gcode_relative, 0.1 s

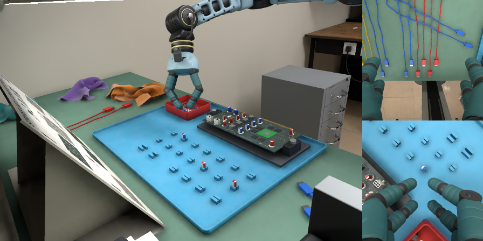R 489 -446 89, 28 31 -91, 73 -68 -1, 14, tips 19 -15 131, 19 15 131, -19 15 131, -19 -15 131. L 489 102 267, 0 0 -100, 0 -100 0, 112, tips 19 66 131, 19 -66 131, -19 -66 131, -19 66 131. Base. Camera 890 140 381, -50 -75 -43, -81 58 -9

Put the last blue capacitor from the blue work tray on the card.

T1 G91 G1 X8.5 Y8.4 Z-8.1 A0.0 B0.0 C0.0 S14.1
